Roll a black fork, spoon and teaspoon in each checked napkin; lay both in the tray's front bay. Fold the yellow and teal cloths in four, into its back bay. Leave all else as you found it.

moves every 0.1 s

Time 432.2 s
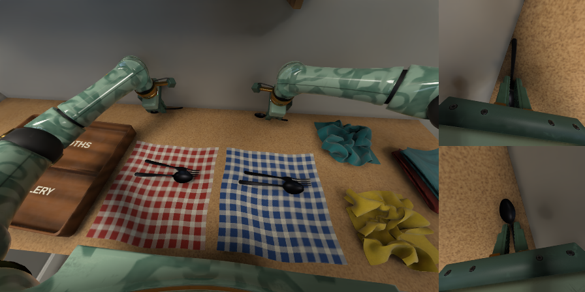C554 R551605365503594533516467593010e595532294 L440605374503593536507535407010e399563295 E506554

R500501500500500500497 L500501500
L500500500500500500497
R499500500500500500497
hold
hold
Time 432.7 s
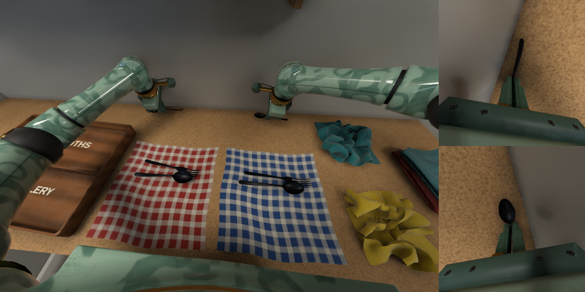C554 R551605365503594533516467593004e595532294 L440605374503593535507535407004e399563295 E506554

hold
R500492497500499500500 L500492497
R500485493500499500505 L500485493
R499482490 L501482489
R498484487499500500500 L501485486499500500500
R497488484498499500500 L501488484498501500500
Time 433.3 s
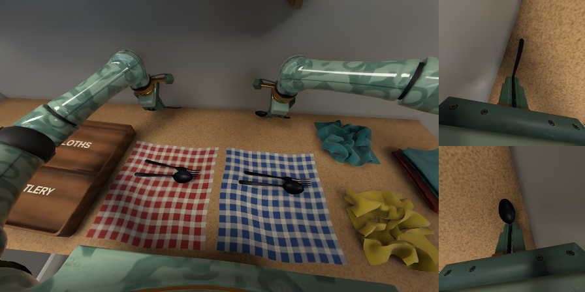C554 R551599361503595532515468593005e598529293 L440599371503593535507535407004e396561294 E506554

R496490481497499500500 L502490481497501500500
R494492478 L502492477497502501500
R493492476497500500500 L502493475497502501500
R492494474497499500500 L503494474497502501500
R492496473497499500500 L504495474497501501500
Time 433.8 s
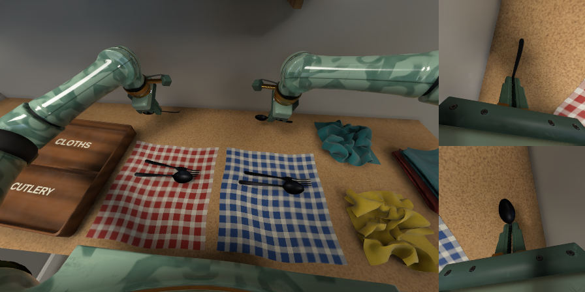C554 R548595350503596528514472595005e601524290 L441595359503595531504531405004e391558291 E506554

R492498473 L503498474497501501500
R492499476498500500500 L503499477497501500500
R495499485 L502499485498501500500
R498499494
L500500499
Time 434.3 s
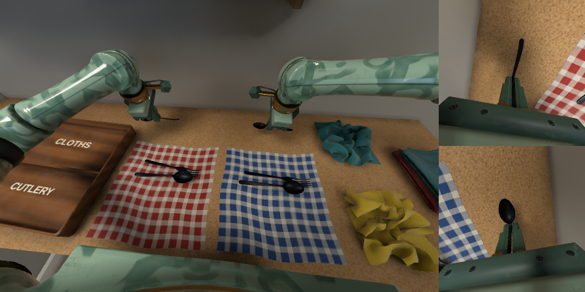C554 R545594341503596526514474596005e603522289 L443594350503596528502528404004e388557289 E506554

hold
hold
hold
R495500490499500501500 L500500490499501500500
R489500481497499501500e496493501 L501500479497502501500
R486499474496499500500 L501500472496502501500
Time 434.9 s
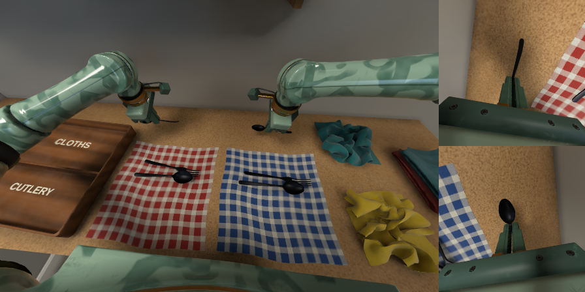C554 R543595337502597524514476596005e602521289 L443595346503597526501526403004e386556287 E506554

R485499472495499500500 L501499471495502501500
R486500471495499500500 L501500470494503501500
R486500470495499500500 L502500469494503501500
R486500469495499501500 L501500468494503501500
R486500469494500501500 L500500467494503501500
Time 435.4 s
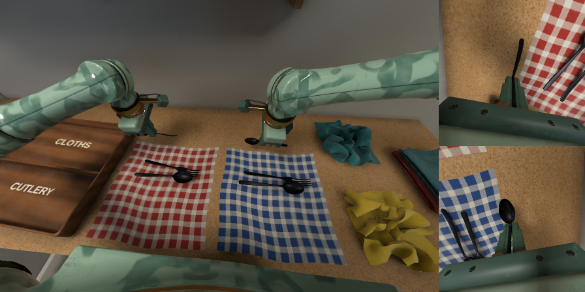C554 R535595322501599516512484598005e600517290 L444595330502599517496517402004e382553284 E506554

R487500469494500501500 L500500468494503501500
R488501469494499500500 L500500469494503502500
R489501470495499500500 L500500470494503502500
R491501472495499500500 L500501471494503501500
R492504474495499501500 L500504473495503500500
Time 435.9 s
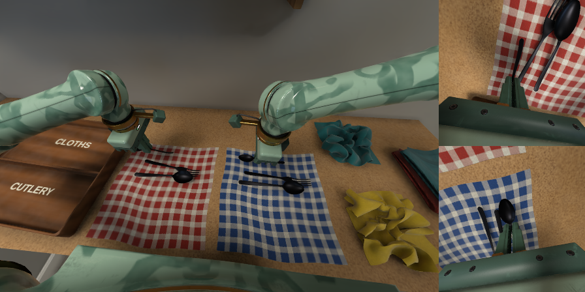C554 R529595307501600507511493599005e596515291 L444595315500600507490507401004e379550280 E506554

R493508475495500501500 L500508475495502500500
R494512478495501501500 L499512478496501501500
R495513481496501500500 L499514482496501501500
R498509489 L500509489
R499503495
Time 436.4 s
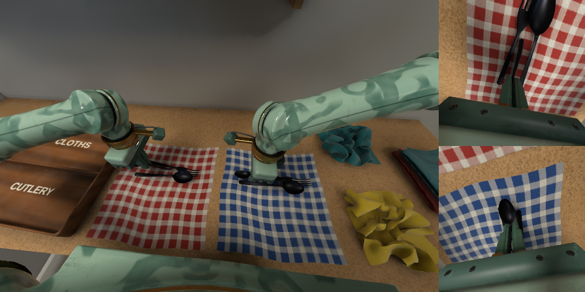C554 R527601297500600500512500599005e594518293 L444601304500600500488500401004e377552277 E506554

hold
hold
L500500500
R501501500 L500502500
R501503501 L500504500
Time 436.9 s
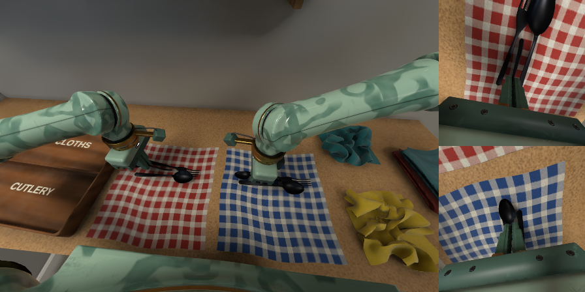C554 R527601296500600500512500599005e594518293 L444601304500600500488500401004e377552277 E506554

R500505501 L500505500
R500505500 L500505500
R500504499 L499504499
R500503499 L500504500
R500502500 L500502500
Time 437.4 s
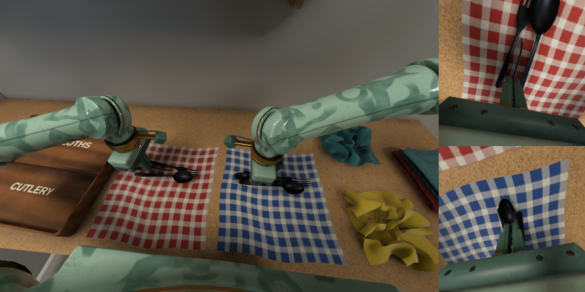C554 R527604297500600500512500599005e594520294 L444604305500600500488500401001e377553277 E506554

hold
hold
L500499499500500500497
R500500499500500500510 L500500499500500500510
R500500499500500500507
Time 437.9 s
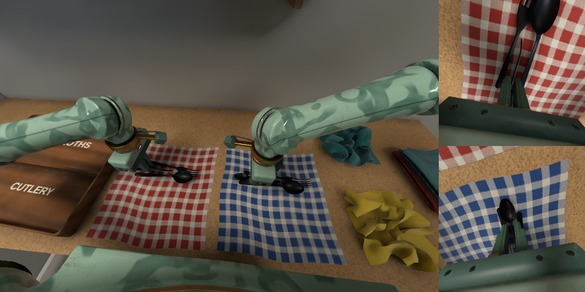C554 R527604297500600500512500599015e594520294 L444604304500600500488500401012e377553277 E506554

hold
L500499500
R500499500
hold
hold
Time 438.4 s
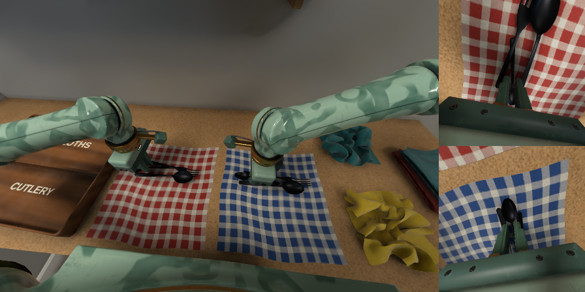C554 R527604297500600500512500599012e594520294 L444604305500600500488500401012e377553277 E506554

hold
R500494499 L500493499
R500487499500499500505 L500486499501500500505
R501483500 L500483500
R503484501500499500511 L501483501500499500507
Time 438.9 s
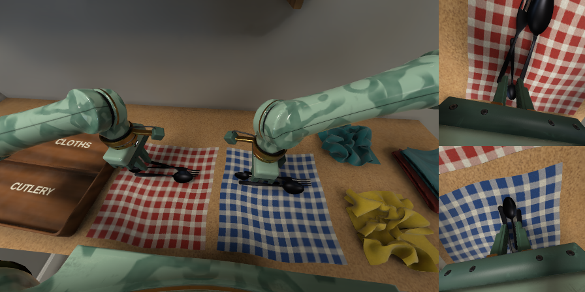C554 R527600297500600500511500599017e594517293 L444600305500600501488501401017e377551277 E506554

R506485505500499500500 L501484505
R510485508500499500505 L501485509500498500506
R512487511500499500500 L501487511
R511490511500498500500 L501490511500499500500
R507494507 L501494507500499500500
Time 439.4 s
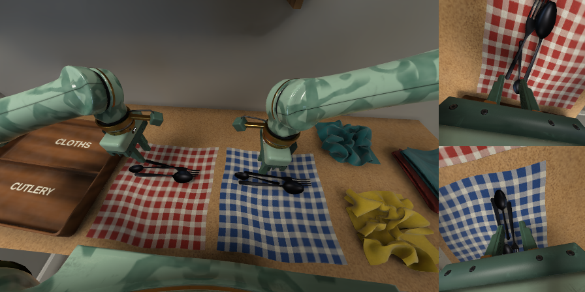C554 R531593301500600500509500600030e599514289 L444593309500600501490501400030e378548281 E506554

hold
hold
R500500499
hold
hold
hold
R500500499
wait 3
B498498500
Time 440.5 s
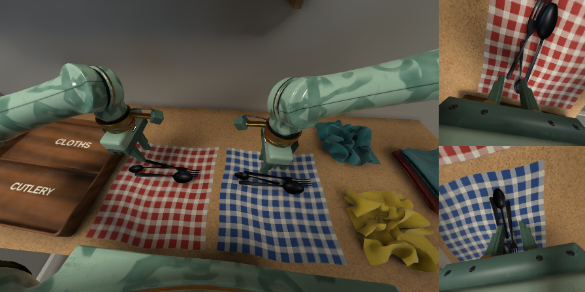C554 R532592302500600500508500600030e600514289 L444592310500600501491501400030e378547281 E506554

B494491500
B487481500
L502498498500500500500 B480472500
B475465500
B472460501
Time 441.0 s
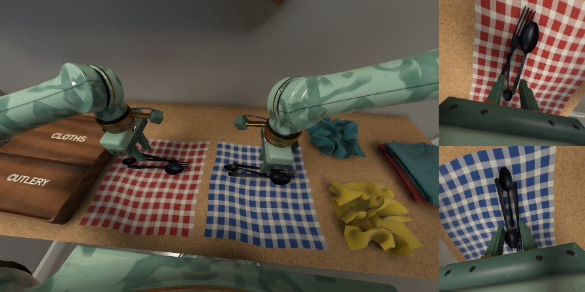C554 R532592302500600500508500600030e600514289 L444592310500600500491500400030e378547281 E506554

B471458501
R501500500 B471459501
B473462500
B477467500
B482475500
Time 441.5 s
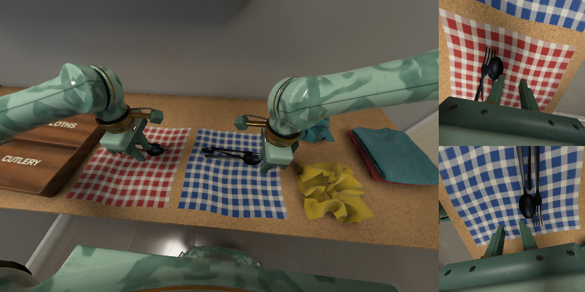C554 R532592302500600500508500600030e600514289 L444592310500600500491500400030e378547281 E506554

B489485501
hold
hold
hold
hold
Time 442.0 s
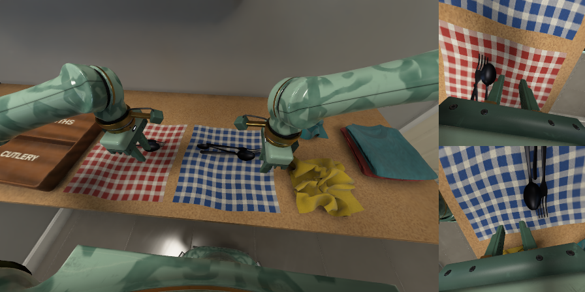C554 R532592302500600500508500600030e600514288 L444592310500600500491500400030e379547281 E506554

hold
hold
hold
E498496
E489483
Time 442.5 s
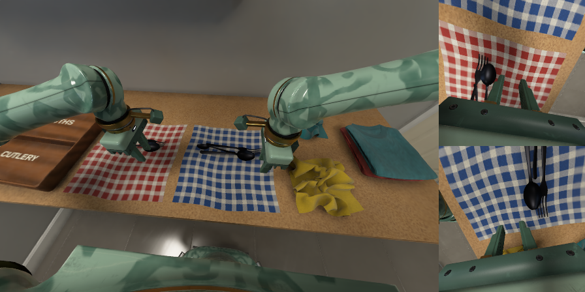C554 R532592302500600500508500600030e600514288 L444592310500600500491500400030e378547281 E506554

E479468
E475462
hold
hold
hold
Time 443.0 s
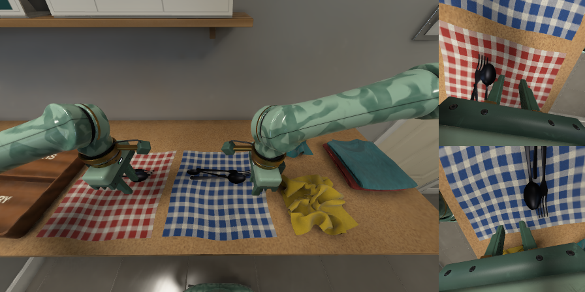C546 R526595302500600500499500600030e594517295 L437595302500600500500500400030e374550267 E500546

hold
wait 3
E502496
E512477
E530445
E550411
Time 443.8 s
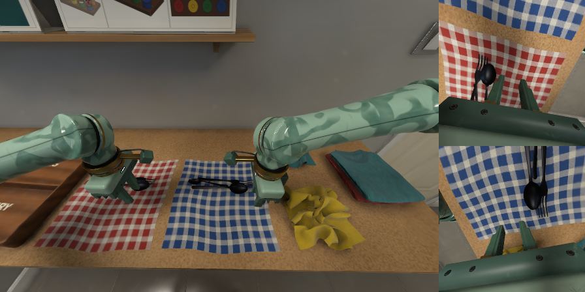C541 R528597300500600500503500600030e597518291 L440596303500600500496500400030e376552271 E502541

E566384
E572372
E569377
E556400
E536435
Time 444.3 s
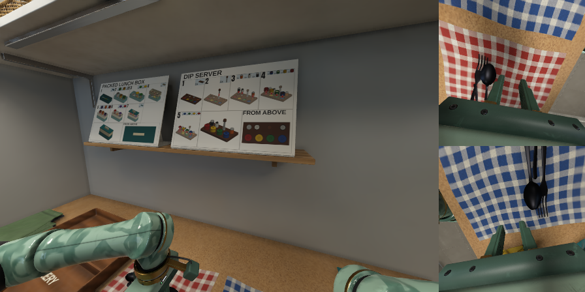C506 R551611283500600500536500593030e612532251 L468610316500600500463500407030e397565307 E522507

hold
hold
hold
hold
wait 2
E500502
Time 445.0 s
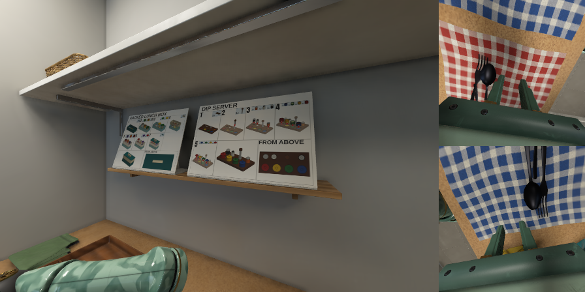C499 R554613280500600500542500591030e613535244 L474613318500600500457500410030e402568314 E526500

E492516
E476544
E455579
E438609
E428627
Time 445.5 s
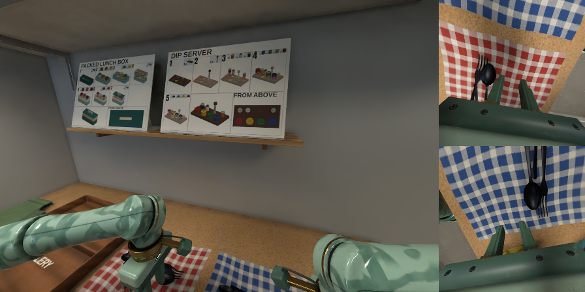C518 R543605289500600500525500597030e608527265 L458605311500600500474500403030e388560294 E515519

E429626
E439609
E458575
hold
hold
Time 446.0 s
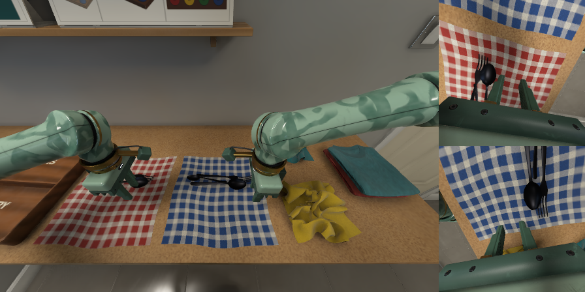C545 R526595302500600500499500600030e594517295 L437595302500600500500500400030e374550267 E500545

hold
hold
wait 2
R500499501 L502499501
R499499507 L509499507
R499500514 L518500514
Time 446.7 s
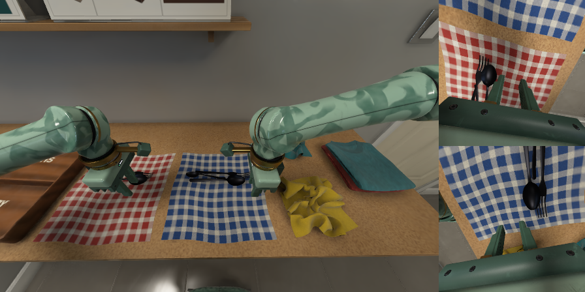C545 R525595303500600500499500600030e594517296 L438595302500600500501500400030e375550268 E500546

R499500518 L524500519
R499500520500500500503 L526499521500500500503
R498500521 L526499521
R497500522 L526500522
R497499523 L527500524
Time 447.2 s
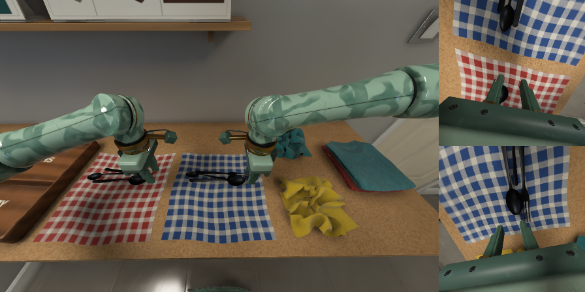C545 R524595314500600499498501600033e592519297 L451595314500600500501500400033e387552282 E500546

R498499524501501500500 L527499524
R498500524 L527500524
R497500524501500500503 L527500524501500500503
R497500524 L525500524
R498500523 L524500523e528505514
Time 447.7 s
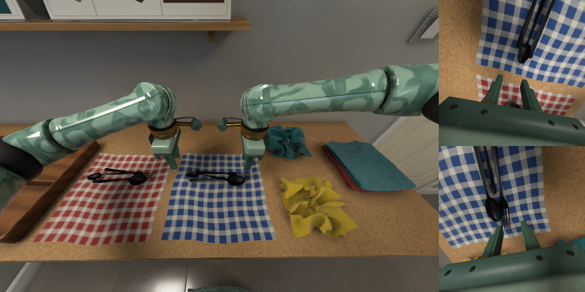C545 R523595325500600500499500600036e588521300 L464595325500600500501500400036e402552293 E500546

R498501522500501500500 L522501522
R498503521 L521503521
R497509520 L518509520
R498514518 L516515518
R498518516 L514518516
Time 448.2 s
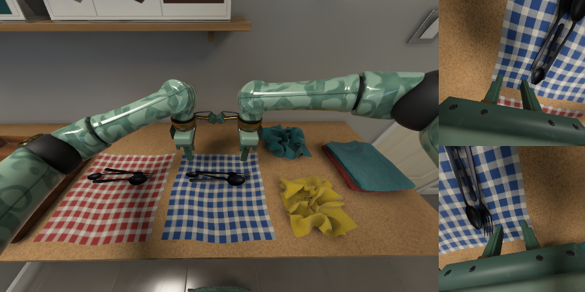C545 R522599338500600499500501600036e582526302 L475599338500600500501500400036e416556299 E500546

R498518514 L512518514
R499511508 L507511509
R499503503 L502504503
hold
hold
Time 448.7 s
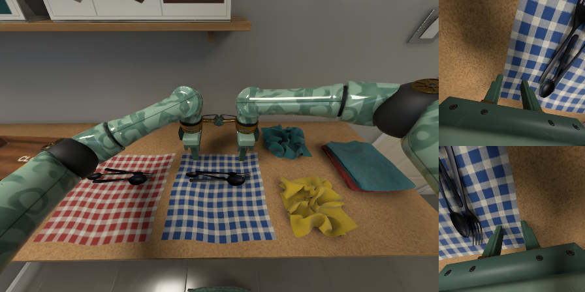C545 R521604342500600499500501600036e580531303 L479604342500600500501500400036e421559299 E500546

hold
hold
R501502499 L500502499
R501505498 L500505498500501500500
R500506498 L500506498
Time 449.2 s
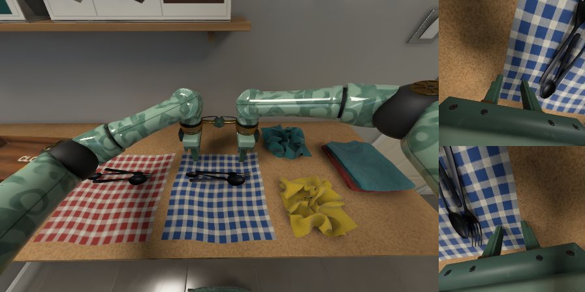C545 R521605341500600500500500600036e580531303 L479605342500600500500500400036e421560299 E500546

R500506498501500500500 L500505498
R500506498 L500506498
R500505498 L500506497
R500503498
hold
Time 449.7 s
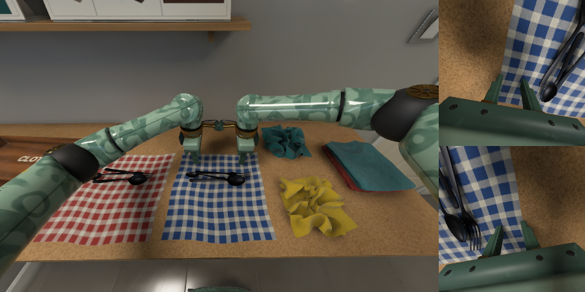C545 R521608341500600500500500600036e580533303 L479608341500600500500500400036e421562298 E500546

hold
hold
R500500500 L500500500
R500501500 L500501500
R500502500 L500502499
R500502499 L500502499
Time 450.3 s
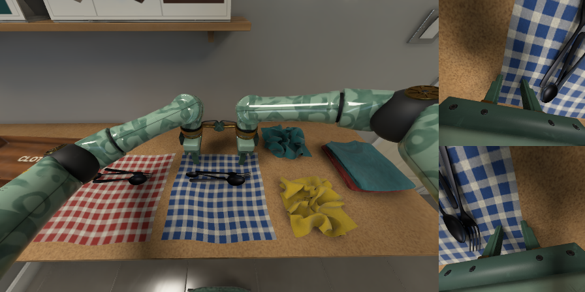C545 R521609341500600500500500600036e580533303 L479609341500600500500500400036e421562298 E500546

R500502499500500500495 L500502499500500500495
R500502498 L500503499
R500503498500500500495 L500503498499500500495
R500502498
R500502498500500500495 L500502498500500500495
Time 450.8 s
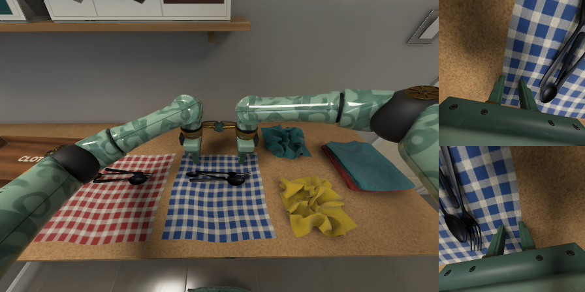C545 R521609341500600500500500600026e580533304 L479609341500600500500500400027e421562298 E500546

L500502497
R500502497500500501495 L500503496499500500495
hold
R500502497500500500495 L500502497500500500495
L500502496
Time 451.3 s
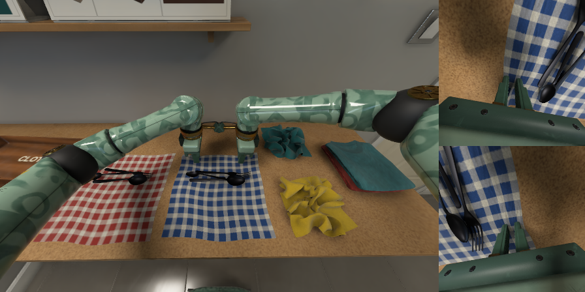C545 R521609340500600501500499600012e581533303 L479609340500600501500501400013e420562298 E500546

R500502497500500500497 L500502496499500500496
R500502496 L500502496
R500502497499500500497 L500503497499500500497
R500502497 L500502497
R500502498500500500500 L500502497
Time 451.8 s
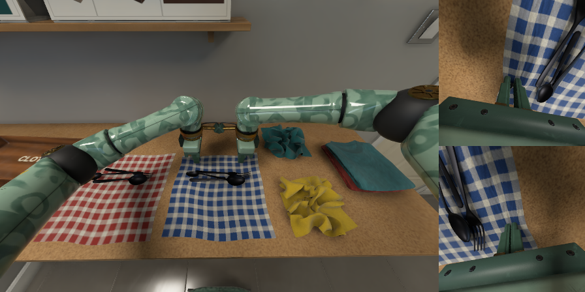C545 R521609339500600500500500600001e581533303 L479609339500600500500500400009e420562298 E500546

R500502497 L499502496
L499503496500500500497
hold
L500502498
hold
L500502498499500501497
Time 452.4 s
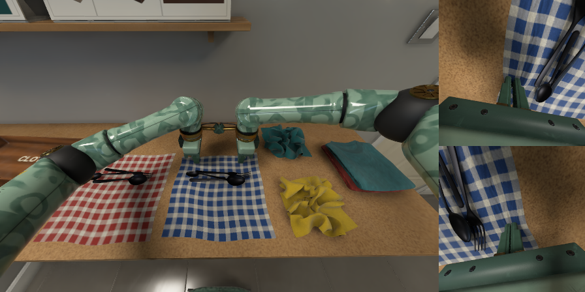C545 R521609338500600501499499600000e581533303 L479609338501600501500501400006e419562298 E500546

hold
hold
R500498499499500500506
R501496498499500500521
R501495498499501500500
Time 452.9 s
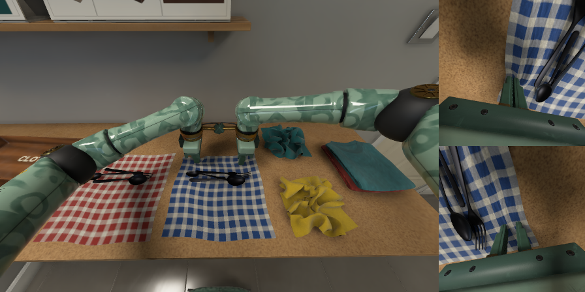C545 R521608338500600500499500600021e581532303 L479609338500600500500500400001e419562298 E500546

R500496499499501500525
hold
hold
hold
R500500499
R500503499
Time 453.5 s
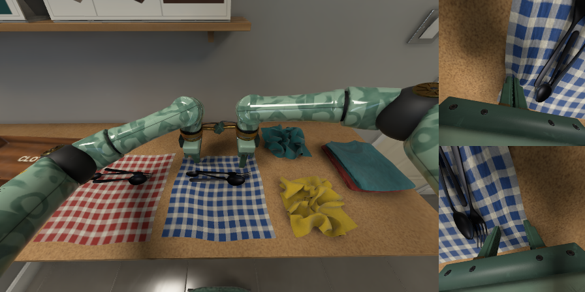C545 R521608338500600499500501600046e581532303 L479609338500600500500500400001e419562298 E500546

R500505499
R500504500
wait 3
R500501500
R500502500
R500503500
R500503500500500500495
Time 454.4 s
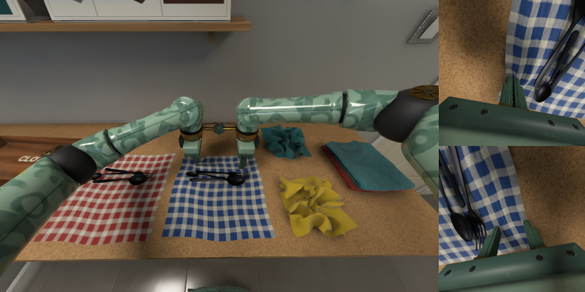C545 R521609338500600500500500600046e581533303 L479609338500600500500500400001e419562298 E500546

hold
hold
R500503499
R500503499499500500495
hold
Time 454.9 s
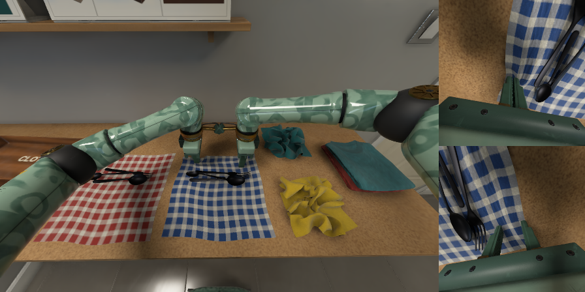C545 R521609338500600500500500600036e581533303 L479609338500600500500500400001e419562298 E500546

R500503498500500500495
hold
R500504498499500500495
hold
R500503499499500500495
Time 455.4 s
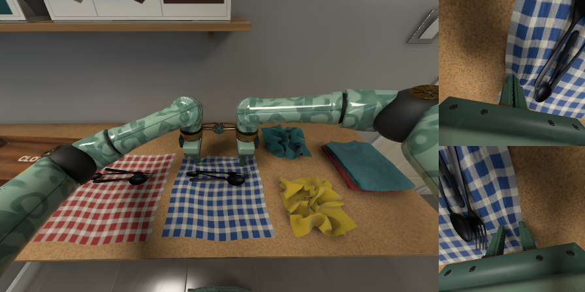C545 R521609338500600500500500600023e581533303 L479609338500600500500500400001e419562298 E500546

hold
R500503499499500500495
hold
R500503498500500501495
hold
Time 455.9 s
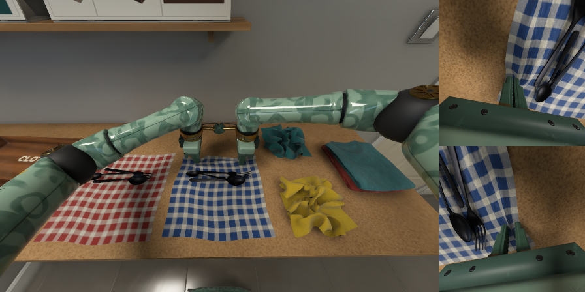C545 R521609338500600500500500600014e581533303 L479609338500600500500500400001e419562298 E500546

R500504498499500500496
hold
R500503499499500500497
hold
R500503499499500500497
